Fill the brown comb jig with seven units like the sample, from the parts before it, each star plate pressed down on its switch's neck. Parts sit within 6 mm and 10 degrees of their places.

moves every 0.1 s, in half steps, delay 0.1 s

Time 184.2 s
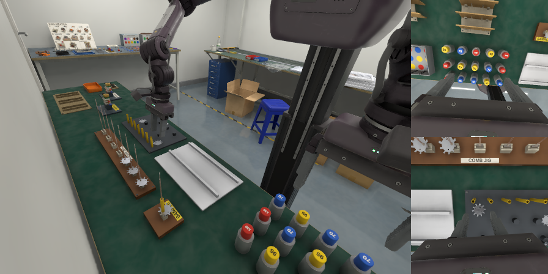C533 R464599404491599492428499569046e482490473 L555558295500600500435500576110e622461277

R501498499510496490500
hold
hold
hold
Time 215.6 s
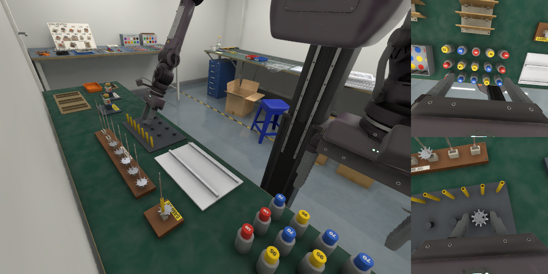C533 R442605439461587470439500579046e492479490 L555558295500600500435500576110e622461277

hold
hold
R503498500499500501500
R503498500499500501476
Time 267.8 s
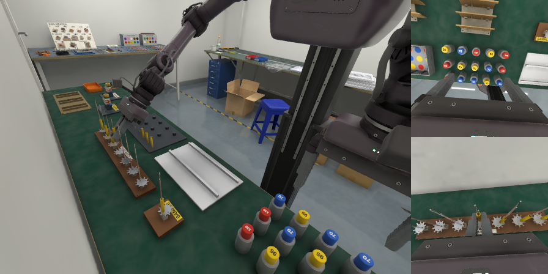C533 R434590380447572455435500576008e495508478 L555558295500600500435500576110e622461277

R501532501
R501522501
R504520501
R503520503
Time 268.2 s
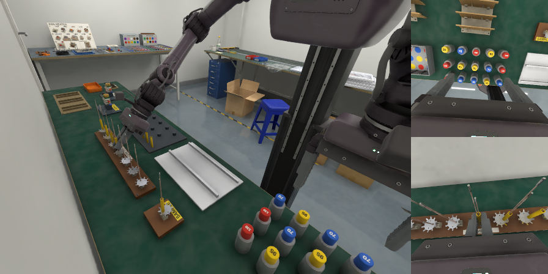C533 R434598380447572455435500576008e496512475 L555558295500600500435500576110e622461277

R506520506
R509528508
R510534510
R511538511
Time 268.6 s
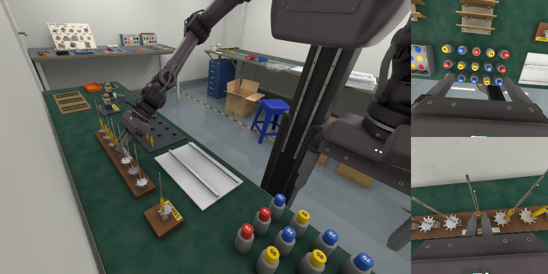C533 R434601380446571454435500576008e497514474 L556558295500600500435500576110e622461277

hold
hold
hold
R509526508
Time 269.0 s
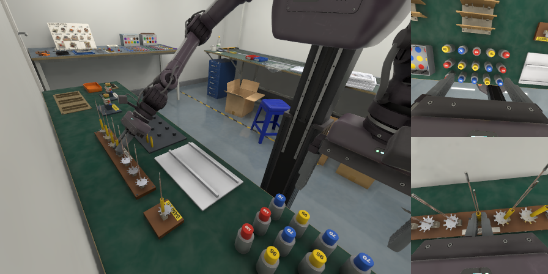C533 R434601380445569453436500577008e497514474 L556558295500600500435500576110e621461277

R507518507
R504508504
R503498503504500496510
hold
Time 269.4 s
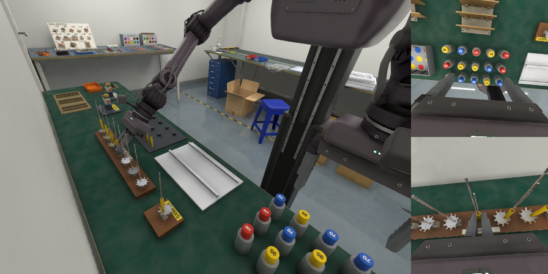C533 R434601380446571454435500576008e497514474 L556558295500600500435500576110e621462277

R504498501
hold
R506496503
R510488507
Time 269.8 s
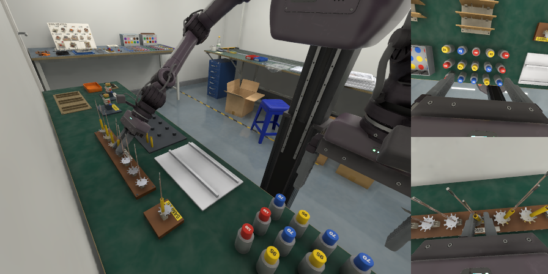C533 R434601380447572455435500576018e497513474 L555558295500600500435500576110e622461277

R518478518
R531462537
R541452555
R540458573
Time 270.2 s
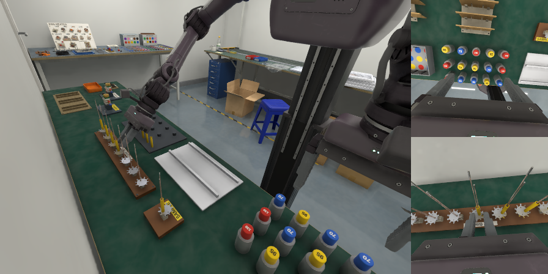C533 R438596384447572455435500576018e497508480 L555558295500600500435500576110e622461277

R533474586
R527492589
R523506585501498501500
R519510564
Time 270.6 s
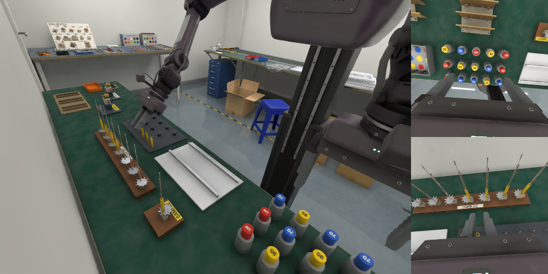C533 R446590402447572455435500576018e496490491 L556558295500600500435500576110e622461277

R514508540
R507504518
hold
hold
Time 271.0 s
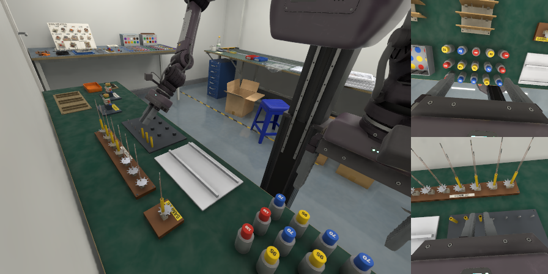C533 R448592412447572455435499576018e496484493 L555558295500600500435500576110e622461277

hold
R499514499
R494532494
R493546493
R491554494500502500500
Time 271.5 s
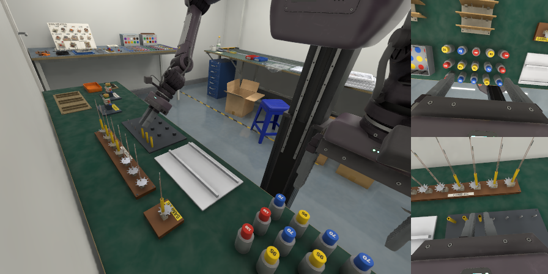C533 R447596411447572455435499576018e497489492 L555558295500600500435500576110e622461277

R497548497
R501532499
R503516500
hold
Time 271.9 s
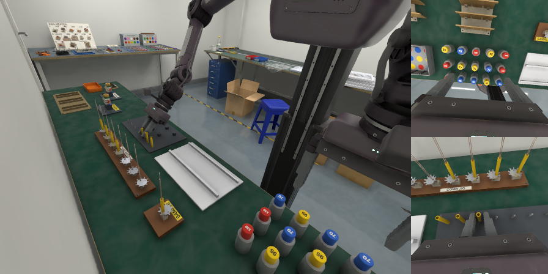C533 R446605410447572456436499576018e500499490 L555558295500600500435500576110e622461277

hold
R501498501500500500490
hold
hold
hold
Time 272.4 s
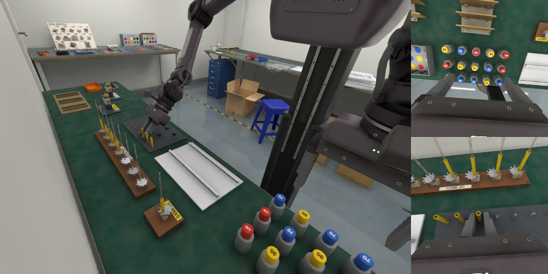C533 R446607410447572456435499576017e500500489 L555558295500600500435500576110e622461277

hold
hold
R501496501
R501484501500500500497
R503466500
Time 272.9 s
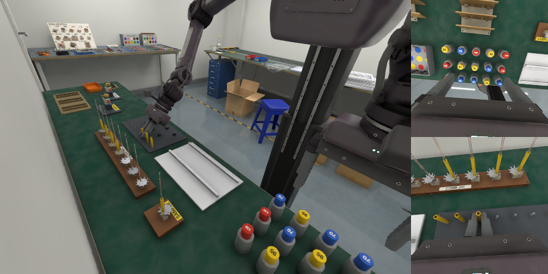C533 R446607410447572456435499576008e500499490 L555558295500600500435500576110e622461277

R503442497
R503422491
R505418469
R508422446
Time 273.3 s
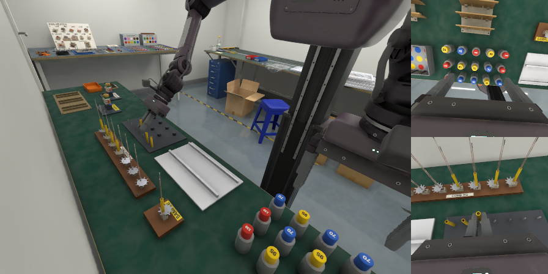C533 R446595410447572456436499576007e497489492 L555558295500600500435500576110e622461277

R509426433
R509432431
R511436426
R512440425
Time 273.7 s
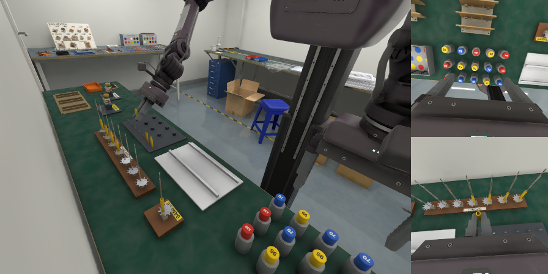C533 R448579396447572456436499576007e494485491 L555558295500600500435500576110e622461277

R512444425499500499500
R512452428
R510464445
R505478466
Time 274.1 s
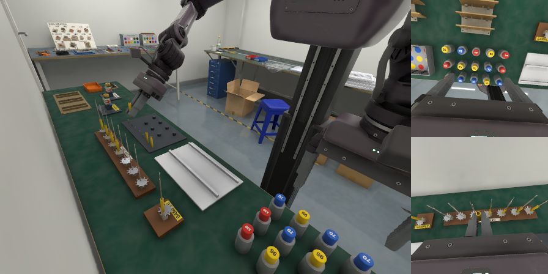C533 R450567379447572456436500576007e493493487 L555558295500600500435500576110e622461277

R504490484
R503496497
hold
hold
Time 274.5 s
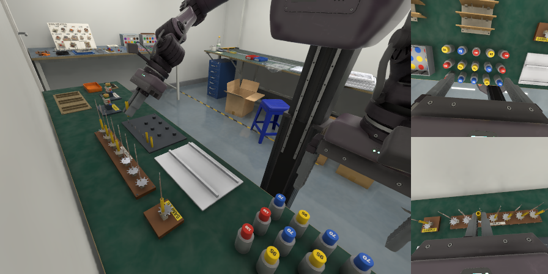C533 R451564374447572455436500576007e493497484 L555558295500600500435500576110e622461277

hold
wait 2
R503500503
hold
hold
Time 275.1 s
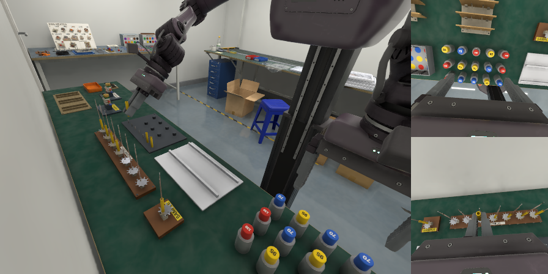C533 R451564375447572455436500576007e493497484 L555558295500600500435500576110e622461277

hold
R486498489
R472498475
R470500473
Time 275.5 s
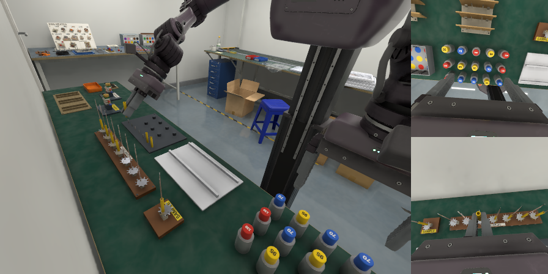C533 R449564374447572455436500576007e492498483 L556558295500600500435500576110e622461277

R476504482
R487510490
R499516499
R503518503
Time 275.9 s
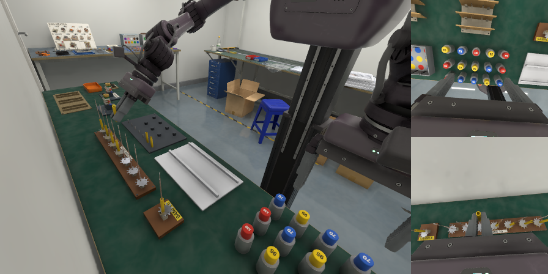C533 R444566369447572455436500576007e492503478 L555558295500600500435500576110e622461277

R503520503
R499520504
R499522504
R500524503
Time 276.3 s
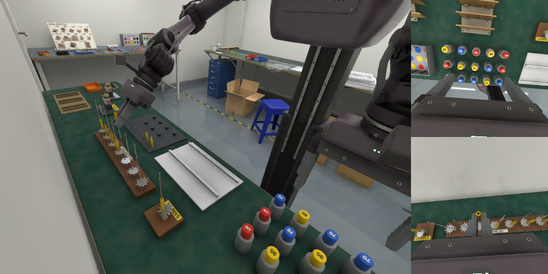C533 R444571369447572455436500576007e492505478 L556558295500600500435500576110e622461277

R501530501
R503542500
R503552500
R503562500
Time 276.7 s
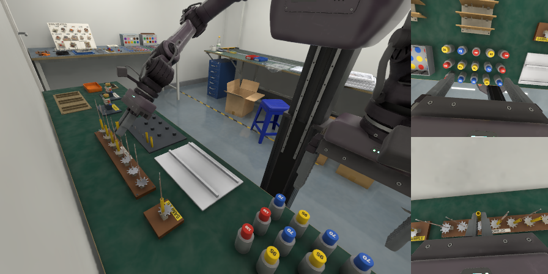C533 R443579369447572455436500576007e493507477 L556558295500600500435500576110e622461277

R501570501
R501566501
R503554500
R503540500e513524482
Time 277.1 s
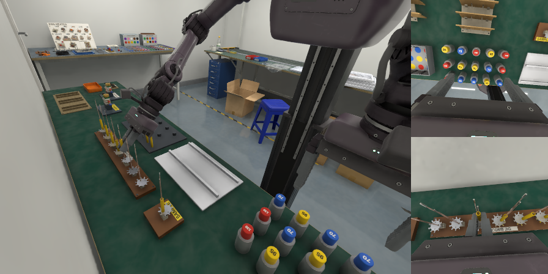C533 R443594369447572455436500576007e496513472 L555558295500600500435500576110e622461277

R501528501
R503522503
R501518501
R503518503
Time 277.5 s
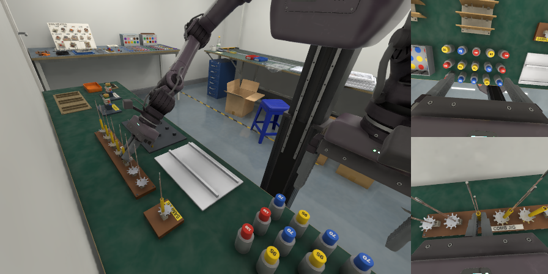C533 R444600369447572455435500576007e498517470 L556558295500600500435500576110e622461277

R506524508
R507532510
R509538511
R509540511
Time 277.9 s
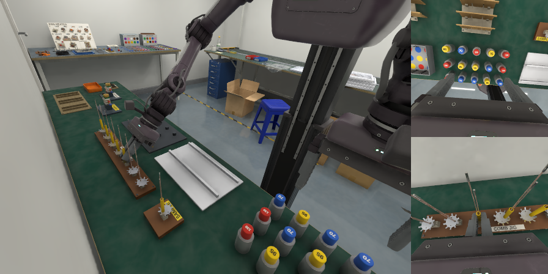C533 R444601369445570454436501577007e498518469 L556558295500600500435500576110e621461277

hold
hold
R509544511
R510546513
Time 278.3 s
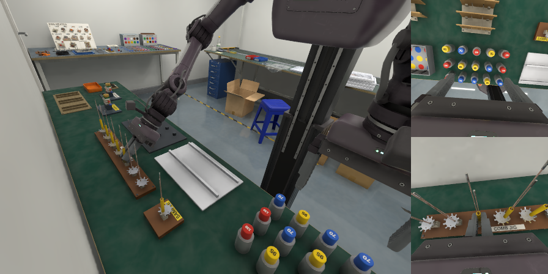C533 R444601369445569453436501577007e499518469 L556558295500600500435500576110e621461277

hold
R510546513
hold
hold
R509534511
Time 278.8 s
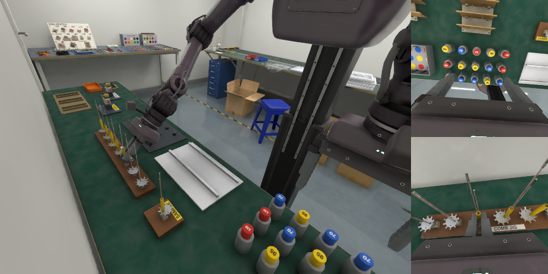C533 R444601369444569453436501577007e499518469 L556558295500600500435500576110e621461277

R506522508
R504510504507498493500
R503500503506498494511
R503498503
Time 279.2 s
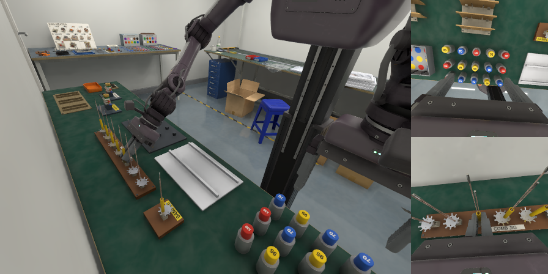C533 R444601369446571455435500576007e498518469 L555558295500600500435500576110e621461277

R503498503501500499500
hold
hold
hold
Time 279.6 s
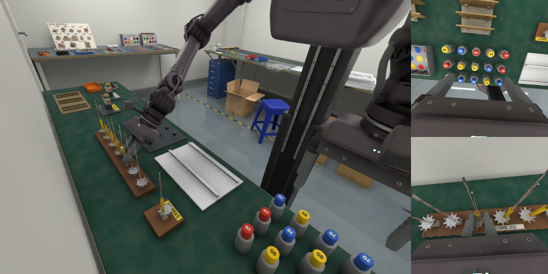C533 R444601369447572455435500576018e498517469 L556558295500600500435500576110e622461277

R503498503
R510488510
R520476520
R531462539
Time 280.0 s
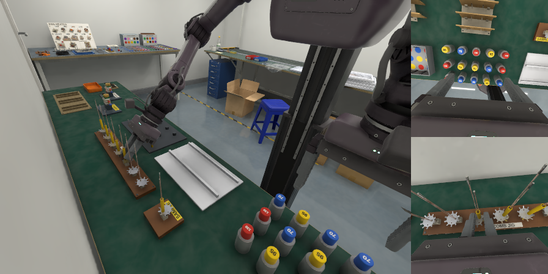C533 R445599370447572455435500576018e498516471 L555558295500600500435500576110e622461277

R540454562
R532460582
R519474595
R513492597
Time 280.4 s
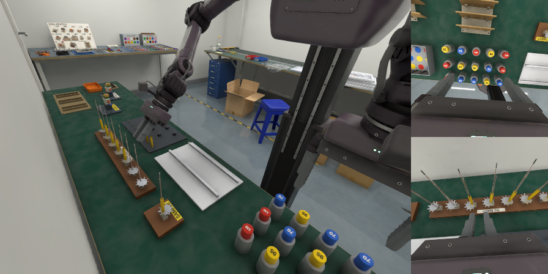C533 R452591383447572455435500576018e497504483 L556558295500600500435500576110e622461277

R513508592501500501500
R512512571
R509508545
R504504521
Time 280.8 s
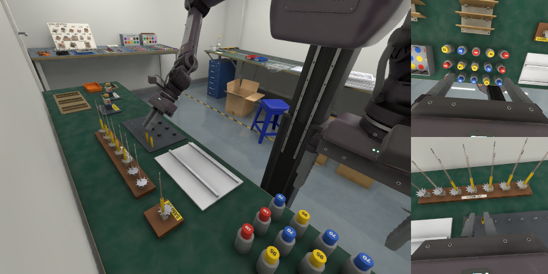C533 R454592403447572456435499576018e497490491 L555558295500600500435500576110e622461277

hold
R501500501
hold
R501502501
R499514499
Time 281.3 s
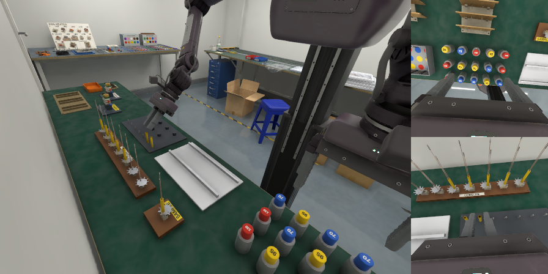C533 R454592405447572456435499576018e497489492 L555558295500600500435500576110e622461277

R494530494
R493546490
R491554492
R496546496499500501500
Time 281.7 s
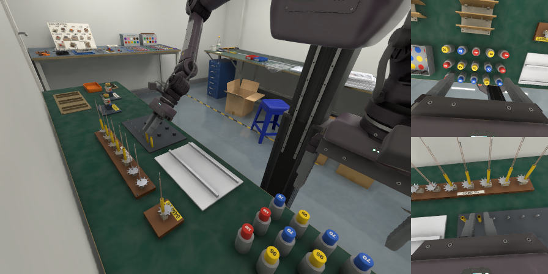C533 R453599404447572456435499576018e498496490 L555558295500600500435500576110e622461277

R503532500
R504516501
R501504501500500500500
hold
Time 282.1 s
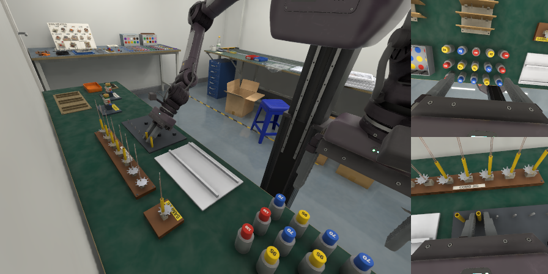C533 R452607403446572455435499576018e500503488 L555558295500600500435500576110e622461277

R500498500500500500490
hold
hold
hold
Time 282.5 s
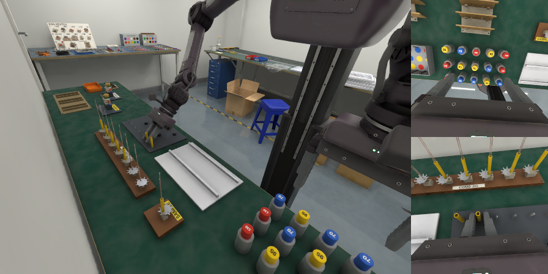C533 R452607403446572455435499576018e500503488 L555558295500600500435500576110e622461277

hold
R501498501500500500497
hold
hold
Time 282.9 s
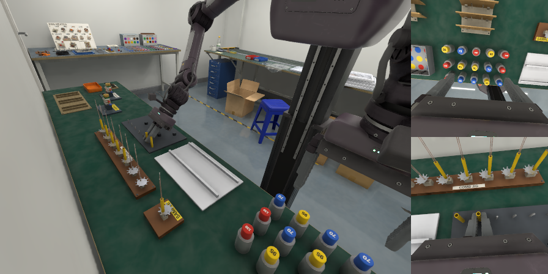C533 R452607403447572455435499576007e500503488 L555558295500600500435500576110e622461277

R501496501
R501482501
R503466500
R503440497
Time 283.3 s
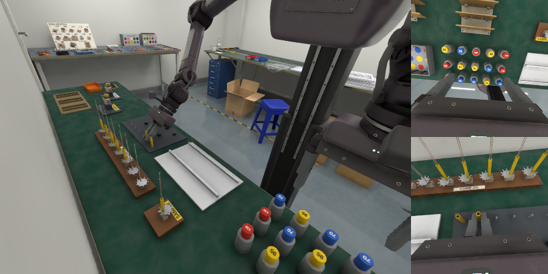C533 R452605403447572455435499576007e500501488 L555558295500600500435500576110e622461277

R506418489
R510416465
R515424439
R517430426
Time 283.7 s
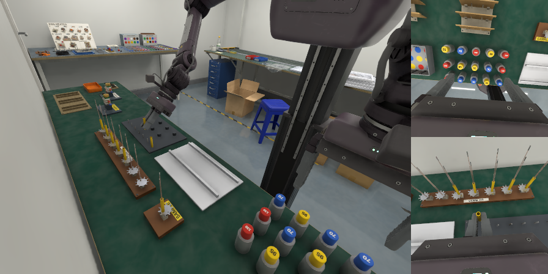C533 R453588397447572455435499576007e496491491 L555558295500600500435500576110e622461277

R515432422
R516438421
R518442419499500499500
R519446418
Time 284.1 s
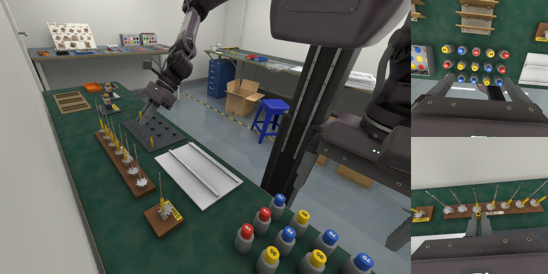C533 R457573380447572455435499576007e495495487 L555558295500600500435500576110e622461277

R518452422
R514466441
R510478465
R506490486
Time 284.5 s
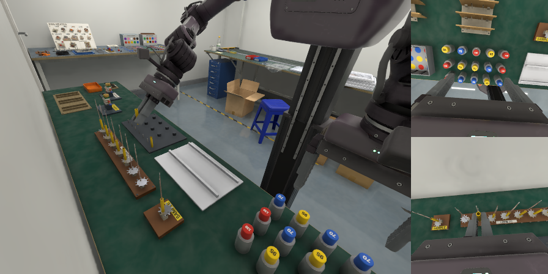C533 R460564365447572455435500576007e494506478 L555558295500600500435500576110e622461277

R503496497
hold
hold
R484500487
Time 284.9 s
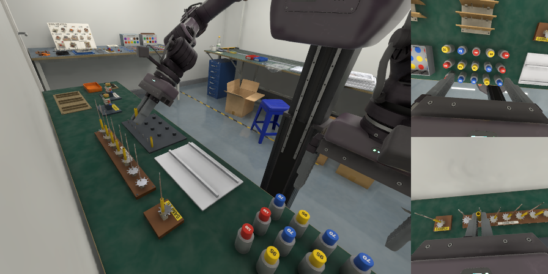C533 R460564363447572455435500576007e494507477 L556558295500600500435500576110e622461277

R470502473
R469502472
R476504479
R487508490
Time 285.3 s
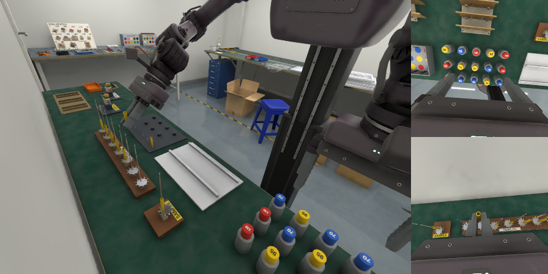C533 R454564358447572455435500576007e493511472 L555558295500600500435500576110e622461277

R499514501
R501520504
R503522503
R500520503
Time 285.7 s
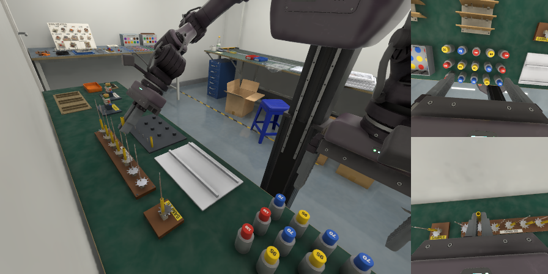C533 R453568358447572455435500576007e493512470 L556558295500600500435500576110e622461277

R497522506
R499526504
R503530503
R503540500
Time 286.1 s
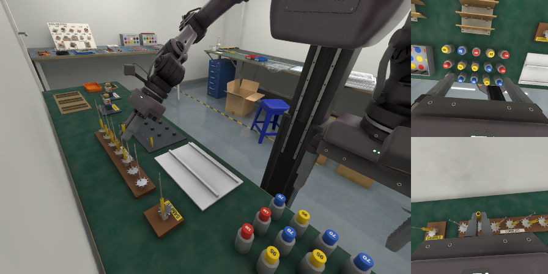C533 R452574358447572455435500576007e493512470 L555558295500600500435500576110e622461277

R503552500
R504564499
R503570500e514528477
R501564501
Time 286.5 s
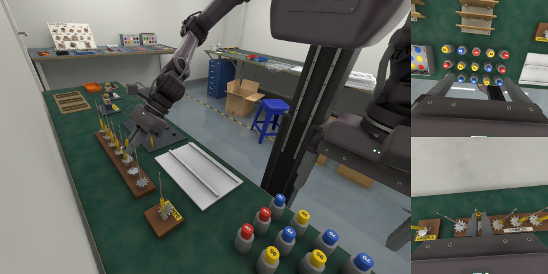C533 R453587358447572455435500576007e495515467 L556558295500600500435500576110e622461277

R501554501
R501540501
R503528503
R503522503
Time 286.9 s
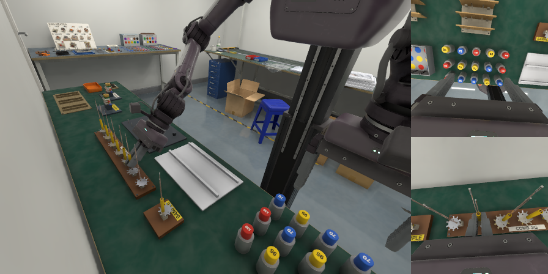C533 R453597358447572455435500576007e497520464 L556558295500600500435500576110e622461277

R503520503
R504518504
R507524507
R507532510
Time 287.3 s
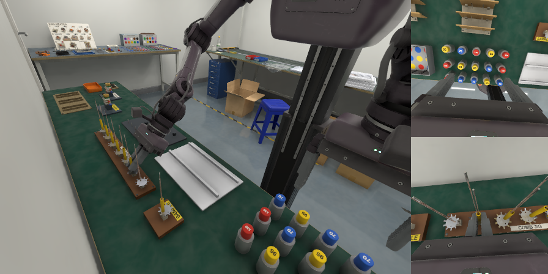C533 R453601358446571454435500576007e498521462 L556558295500600500435500576110e622461277

R509536511
R509538511
hold
R507538510
